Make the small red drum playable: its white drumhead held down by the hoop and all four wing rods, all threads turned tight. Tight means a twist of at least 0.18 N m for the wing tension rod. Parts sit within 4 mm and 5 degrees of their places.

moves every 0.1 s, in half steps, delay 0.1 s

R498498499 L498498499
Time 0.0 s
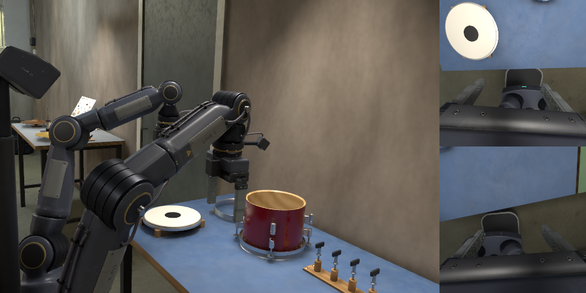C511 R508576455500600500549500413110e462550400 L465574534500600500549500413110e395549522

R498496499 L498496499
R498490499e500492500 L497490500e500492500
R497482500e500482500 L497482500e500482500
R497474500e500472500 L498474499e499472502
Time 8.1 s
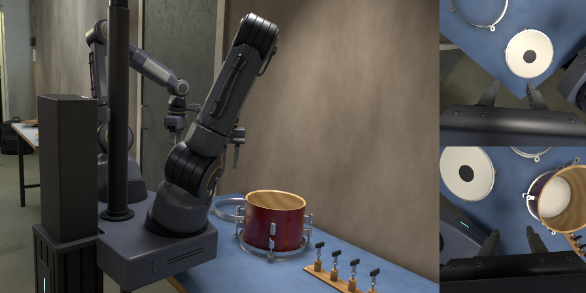C511 R508577550500600500600500507052e521479484 L463577606500600500472500404053e406477571

R450586517502470499500 L468588504500536500500
R450588517503468500500 L468588504500536500500
R450586517501470502500 L468586504502536499500
R449588518500470500500 L468590504502538499500
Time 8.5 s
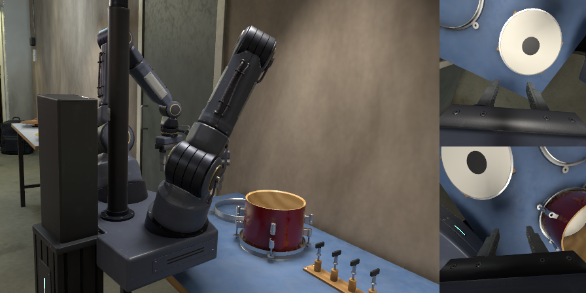C511 R497597554500600500595500531052e522485502 L456596607500600499446499416053e414478578

R449588518500468500500 L466590505500538500500
R450586517501468502500 L468586504500536500500
R462568513503476500500 L475568503502528499500
R471550508502482499500 L483548500502520499500
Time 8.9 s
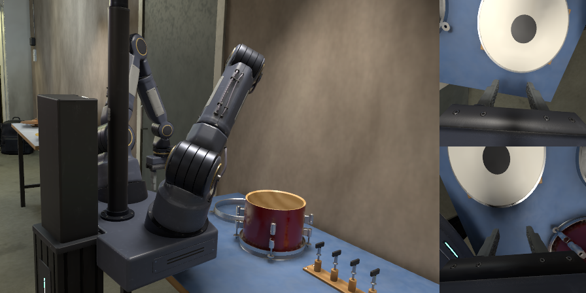C511 R486616558500600499586501552052e517495523 L449616609500600499425499434053e424485592

R487524502 L490522497500510500500
hold
R500498497
L502498499
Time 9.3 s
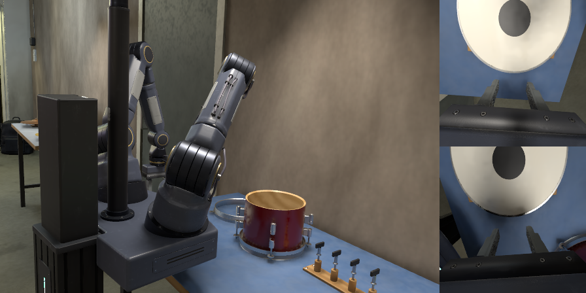C511 R482623559500600500581500559052e513499530 L446623609500600499419499441053e427489597

hold
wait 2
R499498496
hold
R500498497
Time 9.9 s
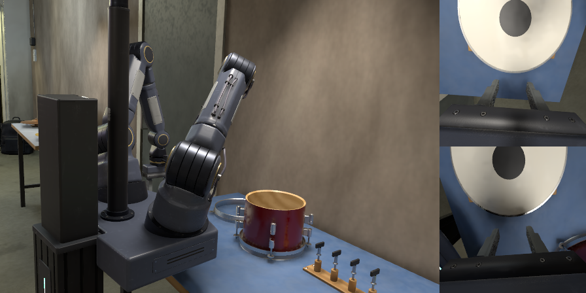C511 R482623559500600500581500558052e513499530 L446623609500600499419499441053e427489597

hold
hold
R502522503506500505500 L501520502498500497500
R503546508510498507500 L502544506494500492500
R502556506506498505500 L501556504
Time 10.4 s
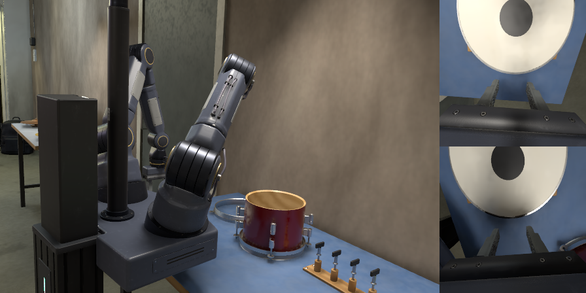C511 R483626560498600503581500559052e513500530 L447626609502600498419500441053e428491599

R500554503e484534536 L500554500499500498500
R498540501e486528528 L504538495
R494522505e490518517 L506520488
R490508510e495512511 L508508484
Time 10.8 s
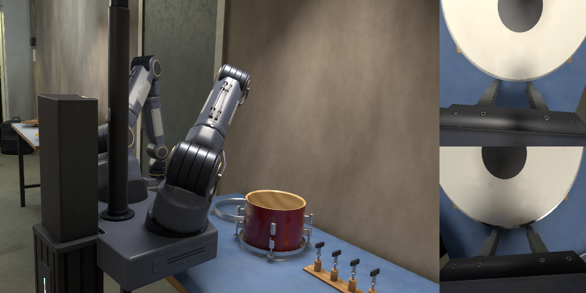C511 R482637561496600504581500559052e510507537 L447637610503600496419500441053e433500608

R490500510e498508507 L508502484
R491498509e500504503 L506498488
Re501504502 L506498488
L506498488497502500500
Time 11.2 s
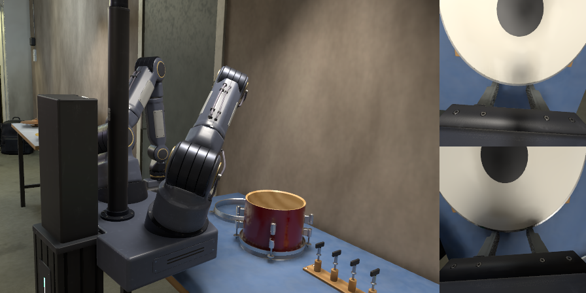C511 R482637562498600503581500559052e509508539 L448637609503600497419501441053e437501607

hold
hold
R498468507 L512470486
R508438504 L521440482
R528420497 L541422475e471442447
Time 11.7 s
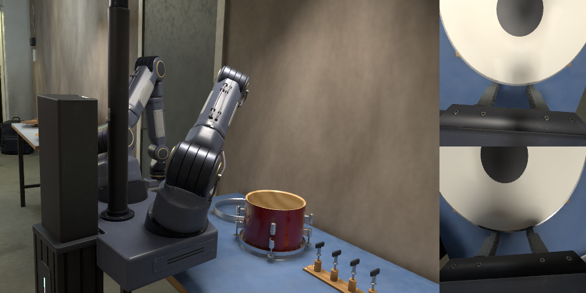C511 R482636562498600502581500559052e510507537 L448635609503600497419500441053e436499606

R547418490 L561420468
R558420488 L572422467
R559424486 L574426466
R564422486 L576424465
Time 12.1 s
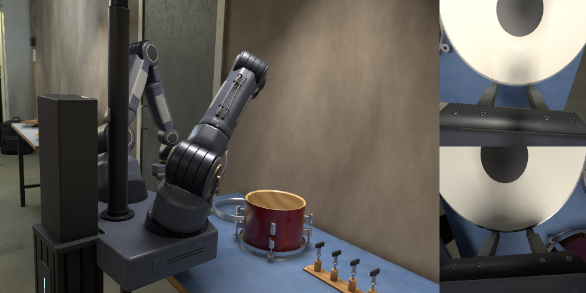C511 R493619559498600503581500559052e522497522 L459619605502600497419500441053e431488594

R563424484 L576426465
R565424484 L580426464
R567432483 L582434463
R577448481 L590448461498500497500
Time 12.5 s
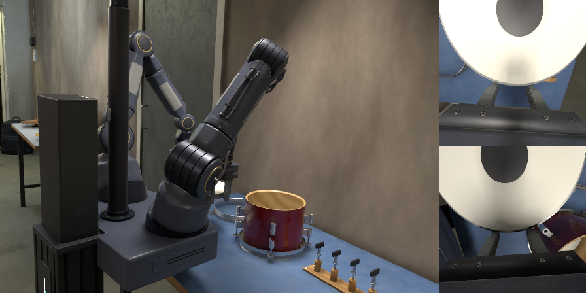C511 R508604554498600503581500559052e531490501 L474603600502600497419500441053e429482585

R585466477 L598466458
R589482477 L604484456
R591492476 L604492456
R591496476 L606496455
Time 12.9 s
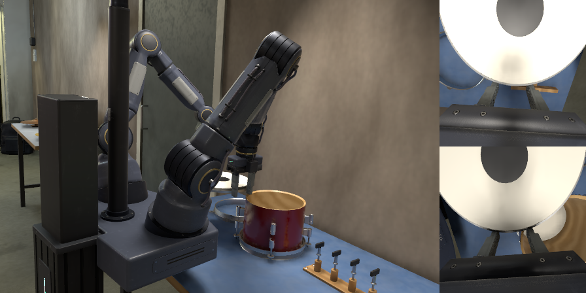C511 R527596547497600503581500559052e536488486 L493596594501600497420499441053e438482583

R593496474 L607496454
R590496474 L603496454
R592496473 L606498455
R590500474 L606500455e575532477
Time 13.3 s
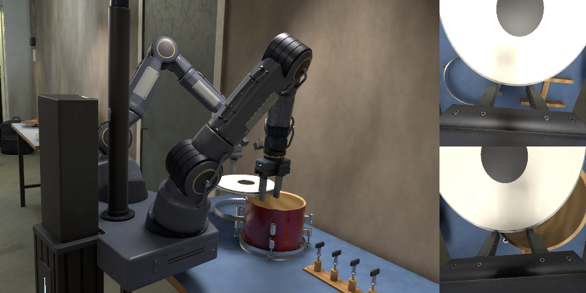C511 R548596541497600503581500559052e540489477 L514596587501600497420499441053e453487581

R585506477 L600504457
R564518483 L579516462
R539526492 L552524472
R513516501 L527516480
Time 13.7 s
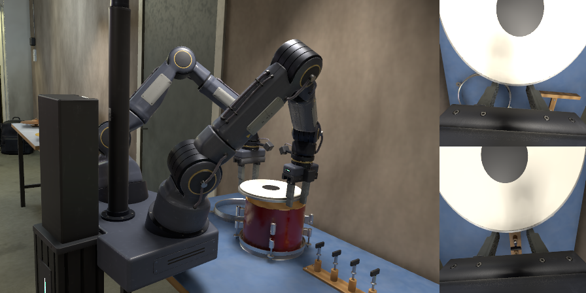C511 R567598534497600503581500559052e544493474 L533598580501600497420499441053e468495577

hold
R491498509
hold
R491498509504498502500
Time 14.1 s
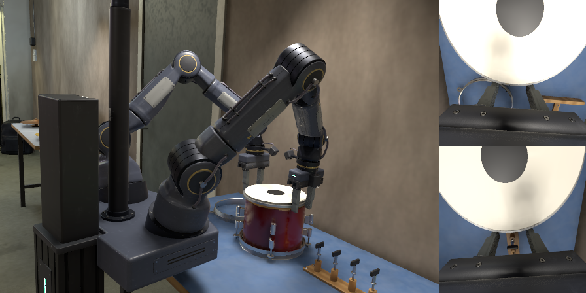C511 R570601533497600503581500559052e546495474 L536601579502600497420499441053e471497577

R491498511 L506498491
R491502511 L506500491
R491506511 L507502492
R491510511 L506506491500500497500
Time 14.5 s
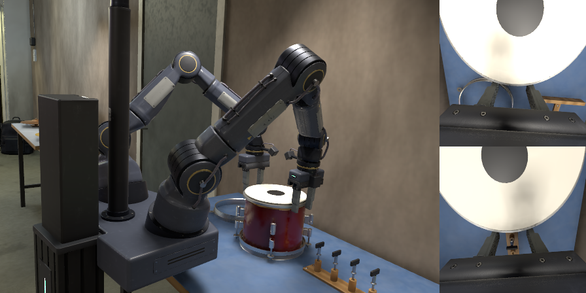C511 R571601533497600504581500559052e547495474 L536601579502600497420500441053e471497577

R491512511e514514502 L505510489
R491512509 L505510489498502497500
R489510508 L505510489
R490510510 L505510489
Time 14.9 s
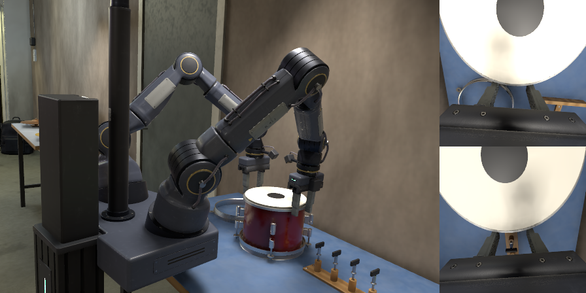C511 R571604533497600504581500559052e548497474 L536604580502600498420500441053e473498577

R490508510 L505506489
R491504509 L505502489
L505500489
hold
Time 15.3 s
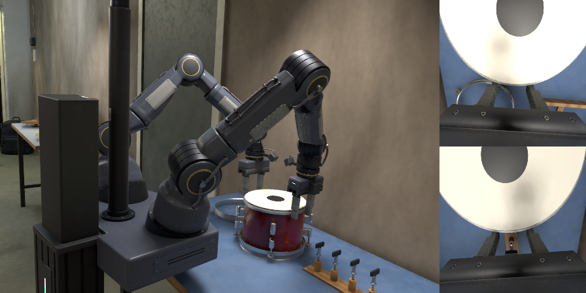C511 R571607534497600504581500559052e549498475 L537606580502600498420500441053e473499577

R489498508
hold
R490498507
R496498501500500500500 L498498494500500500500
R499498496497500500500 L496496501501500502500
R503496490496500498500 L490496507502500503500
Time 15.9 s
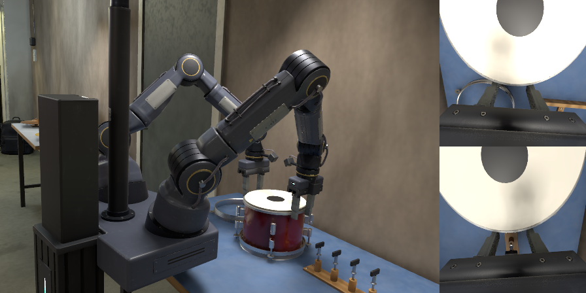C511 R571607533498600504581499559052e549498475 L536606580502600498420501441053e473499577

R506490488495498496500 L489490513504500502500
R502464496 L490470510
R497440512 L491452511
R487444549499496498500 L486458528500498500500
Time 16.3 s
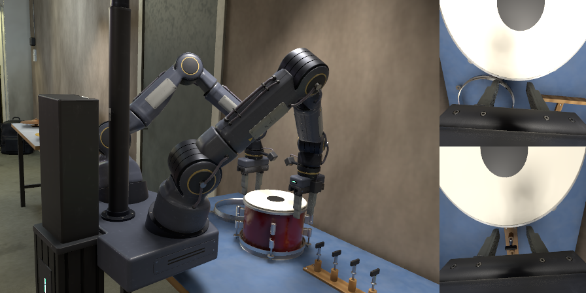C511 R572602532500600501580500560052e546495474 L535602582500600501420501441053e471496576

R479466583497492500500 L475478548500494500500
R476486602498490501500 L472506563498492501500
R475494605500490500500 L470524567500492500500
R474498603502490499500 L470534567500494500500
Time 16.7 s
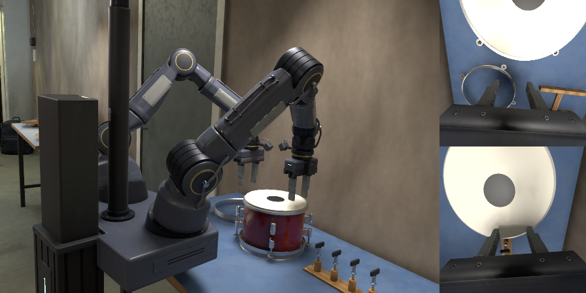C511 R569596548499600500577501564052e547497484 L531599591500600500422500438053e467496580

R471498606502488499500 L466536569500492500500
R474498606500490500500 L466538569500492500500
R475498608500490500500 L466538569502492499500
R474500606502490499500 L468538568500492500500
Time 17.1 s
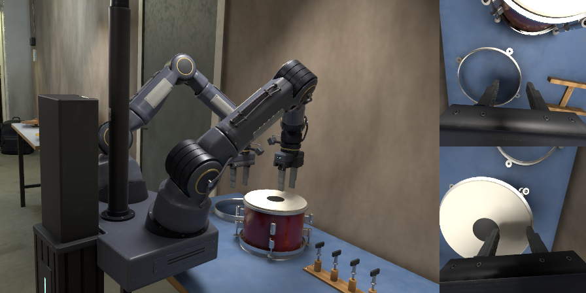C511 R563595571499600500572501570052e548504501 L524607606500600500425500433053e465499588

R472504604502490499500 L468540571500492500500
R476526597502490499500 L467540574500492500500
R478550585502490499500 L467540576502492499500
R482574567 L467542574502490499500
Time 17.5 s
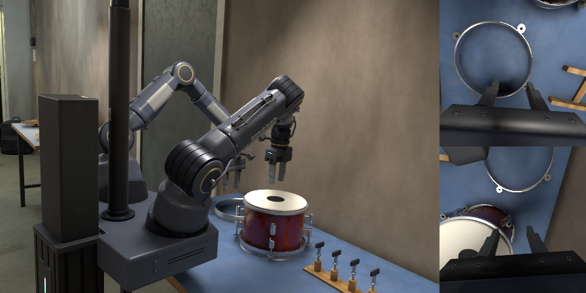C511 R558599595500600500566500575052e544518524 L517617624500600500430500429053e463507599

R489590550502496499500 L468540571500490500500
R495600534502496499500 L468536565500492500500
R493600525 L470536564501494502500
R495582516501498502500 L476530552503494500500
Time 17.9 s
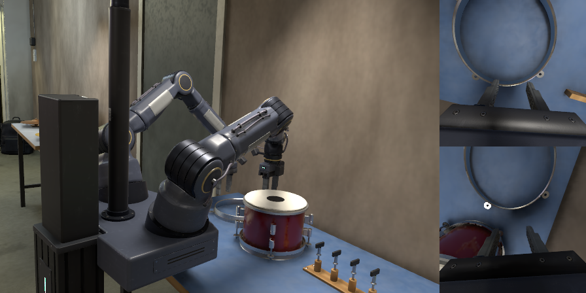C511 R555619606500600500563500578052e541534535 L510626639500600500435500424053e461516607

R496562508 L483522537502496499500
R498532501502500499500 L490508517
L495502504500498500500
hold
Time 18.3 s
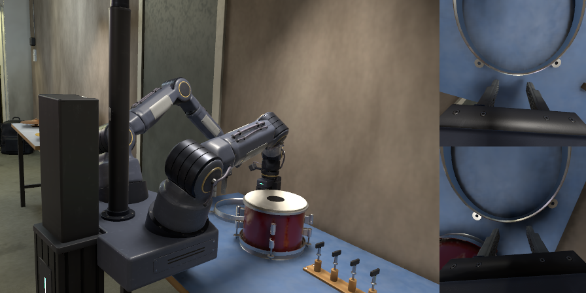C511 R554630608499600500563501578052e541541537 L507630646500600500437500423053e460519610

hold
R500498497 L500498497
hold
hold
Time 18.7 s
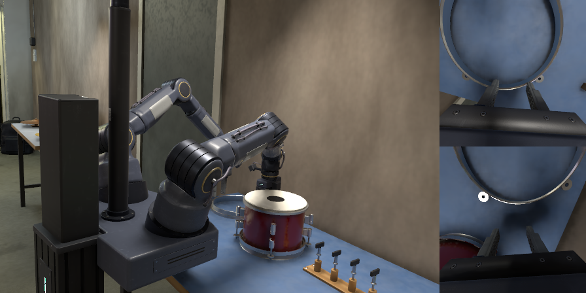C511 R554630608500600500563500578052e541541537 L507630646500600500437500422053e460519610

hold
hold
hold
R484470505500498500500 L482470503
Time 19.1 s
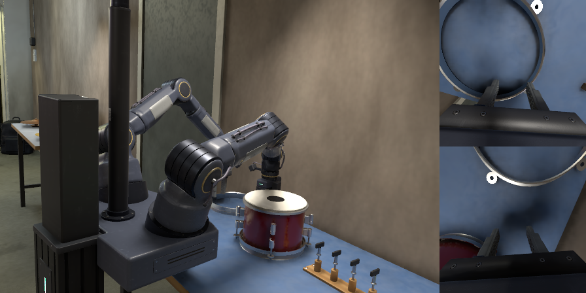C511 R555630608500600500563500578052e541541537 L507630646500600500437500422053e460519610

R467442512500496500500e488474501 L464440509500498500500
R453418517500496500500 L448420511500496500500
R448408521500496500500 L442410512500496500500
R447404522500496500500 L441404514500496500500
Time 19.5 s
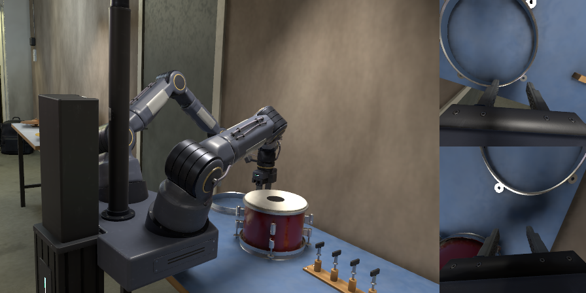C511 R549620611500600500561500579052e538535537 L500620648500600500438500421053e454511608

R447406522500496500500 L442406515500494500500
R447404522500496500500 L442404515e452452475
R448406521500496500500 L442408512498496501500
R457422516500496500500 L453422510500496500500
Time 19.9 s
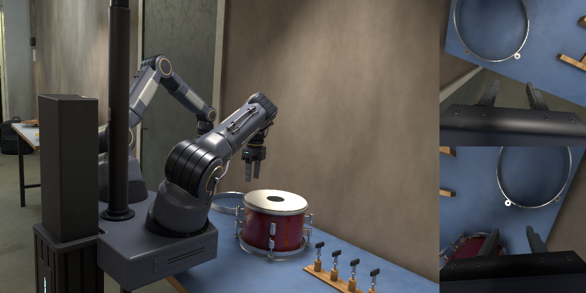C511 R537600616500600500558500581052e531526539 L487600652500600501441501419053e441498604

R468446511 L466444508
R484470505501498502500 L482470503500498503500
L494490499
hold
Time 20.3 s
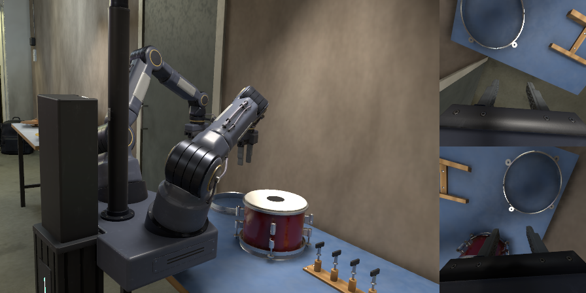C511 R530587619500600500557500582052e525522541 L480587654500600500443500418053e434493600

hold
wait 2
R499498496
L499498496
R499498496
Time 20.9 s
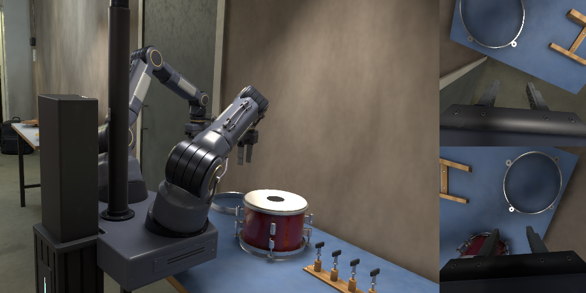C511 R530587619499600500556500583052e525522541 L480587654499600500443500418053e435493600

hold
hold
B501501499
B508506492
B519516479
